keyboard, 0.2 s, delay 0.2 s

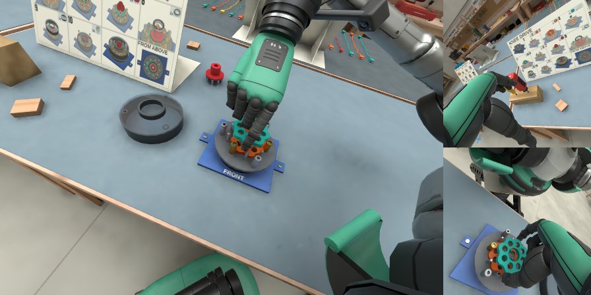R 89 206 199, 1 100 0, -34 0 -94, 46, tips 15 5 124, 15 87 125, 6 45 63, -10 42 56, -22 42 51. L -391 -27 147, -2 98 18, 7 18 -98, 96, tips 15 12 123, 21 -106 124, 4 -106 125, -13 -107 122, -28 -104 102. Base. Head -26 35. Camera 1086, 13 80 58, 99 -16 0

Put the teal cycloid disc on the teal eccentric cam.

R> f4 s1 x15
